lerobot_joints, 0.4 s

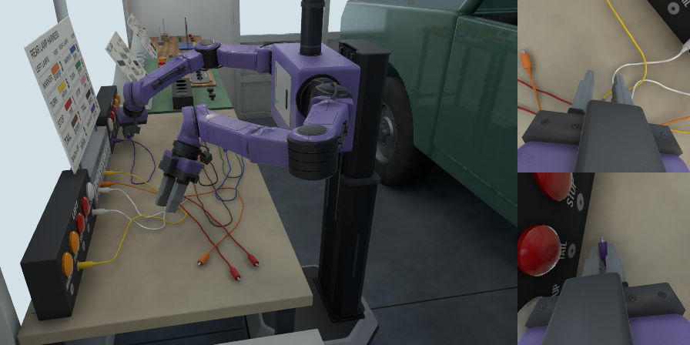R joints 92 39 76 84 -86 -107 153, 624 -297 33, 27 -49 -83, -93 -37 -9, 12. L joints 97 71 79 129 -87 -106 129, 480 303 80, 41 29 -86, 58 -82 0, 30. Torso joints 711. Base. Camera 423 1214 626, -16 -87 -46, -98 18 0
{"right_j1.pos": 91.8, "right_j2.pos": 38.7, "right_j3.pos": 76.1, "right_j4.pos": 84.0, "right_j5.pos": -85.9, "right_j6.pos": -107.1, "right_j7.pos": 153.2, "right_grip.pos": 13, "left_j1.pos": 97.2, "left_j2.pos": 70.9, "left_j3.pos": 79.4, "left_j4.pos": 129.1, "left_j5.pos": -87.1, "left_j6.pos": -106.3, "left_j7.pos": 128.8, "left_grip.pos": 32, "t1.pos": 711.2, "forward.pos": 0.0, "left.pos": 0.0, "turn_left.pos": 0.0}

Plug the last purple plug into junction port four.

{"right_j1.pos": 95.7, "right_j2.pos": 37.0, "right_j3.pos": 78.4, "right_j4.pos": 94.3, "right_j5.pos": -83.0, "right_j6.pos": -110.5, "right_j7.pos": 149.4, "right_grip.pos": 0, "left_j1.pos": 98.1, "left_j2.pos": 89.5, "left_j3.pos": 75.6, "left_j4.pos": 135.2, "left_j5.pos": -89.6, "left_j6.pos": -108.8, "left_j7.pos": 132.8, "left_grip.pos": 32, "t1.pos": 712.6, "forward.pos": 0.1, "left.pos": 0.0, "turn_left.pos": 0.0}
